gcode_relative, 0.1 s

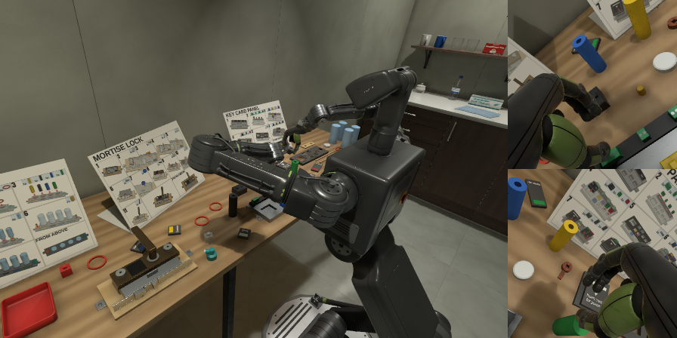R 459 -220 164, -1 1 -100, 100 0 -1, 27, tips 14 26 124, 24 68 125, 6 68 125, -10 40 66, -21 39 59. L 437 19 91, 1 -8 -100, -99 12 -2, 34, tips 15 -23 124, 24 -71 125, 6 -72 125, -10 -40 66, -21 -40 59. Base. Camera -194 728 703, 59 -64 -50, -71 -70 7

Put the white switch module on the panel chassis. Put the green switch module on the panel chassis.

T1 G91 G1 X-0.3 Y-0.3 Z0.0 A0.0 B0.0 C0.0 S27.7
T2 G91 G1 X13.7 Y20.0 Z2.1 A0.5 B-0.2 C-1.4 S33.9
